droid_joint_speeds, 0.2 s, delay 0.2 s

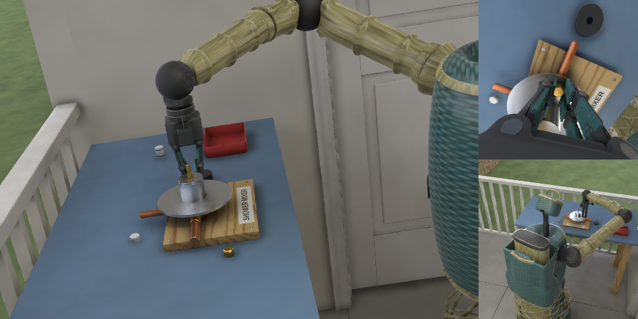R joints 115 28 74 99 111 83 -46, 729 -8 84, 0 0 -100, -92 -39 0, 17. Torso joints 439. Base. Camera 163 1272 702, 30 -87 -39, -95 -27 -15

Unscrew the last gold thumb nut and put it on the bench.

[-0.13, 0.03, 0.18, 0.00, -0.10, 0.12, -1.94, 1.00, 0.000, 0.000, 0.000, 0.00]
